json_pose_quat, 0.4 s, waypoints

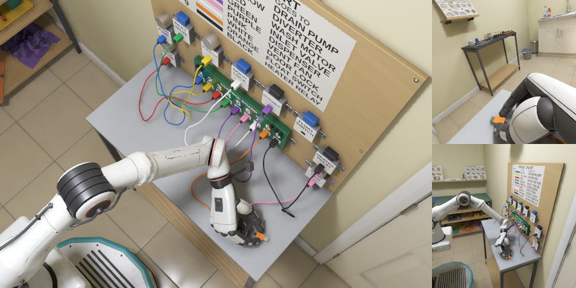R 628 -352 21, 26 -66 -70, -93 -37 0, 3, tips 21 50 176, 22 86 178, 9 62 102, -14 57 91, -30 56 82. Base. Camera 362 -459 1368, 27 27 -92, 69 -72 -1
{"arm": {"position": [0.628, -0.352, 0.021], "rotation": [0.218, 0.764, -0.517, 0.318], "gripper": 0.003, "thumb": [0.021, 0.050, 0.176], "index": [0.022, 0.086, 0.178], "middle": [0.009, 0.062, 0.102], "ring": [-0.014, 0.057, 0.091], "little": [-0.030, 0.056, 0.082]}, "base": [0.000, 0.000, 0.000]}

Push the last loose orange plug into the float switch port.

{"arm": {"position": [0.626, -0.352, 0.021], "rotation": [0.228, 0.747, -0.542, 0.309], "gripper": 0.009, "thumb": [0.021, 0.046, 0.177], "index": [0.021, 0.090, 0.178], "middle": [0.009, 0.062, 0.104]}}
